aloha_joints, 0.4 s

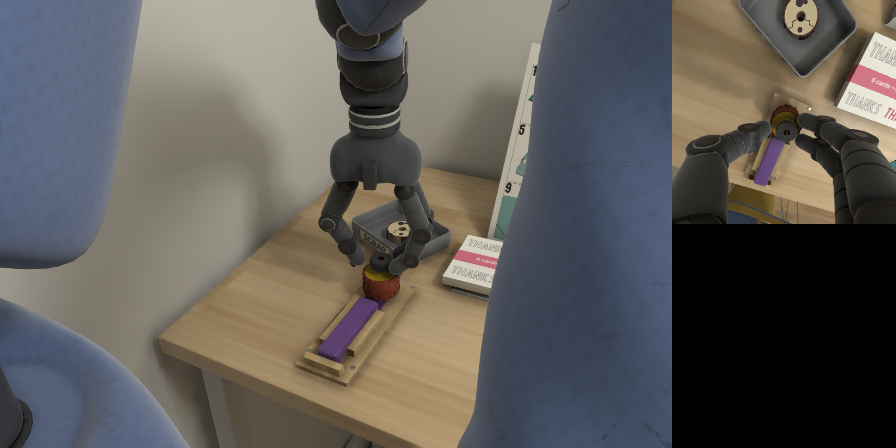R joints 147 -7 -126 111 -30 40 -89, 562 204 74, -1 0 -100, 49 -87 0, 32, tips 0 -28 176, 15 27 178, -15 26 177. Torso joints 456. Camera 33 -228 553, 61 58 -53, 66 -75 -6
[2.567, -0.115, -2.203, 1.942, -0.519, 0.690, -1.548, 0.21, 0.000, -0.028, 0.176, 0.015, 0.027, 0.178, -0.015, 0.026, 0.177, 0.456]

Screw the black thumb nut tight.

[2.644, -0.164, -2.290, 1.958, -0.352, 0.700, -2.313, 0.20, 0.000, -0.026, 0.176, 0.015, 0.025, 0.178, -0.015, 0.023, 0.177, 0.457]
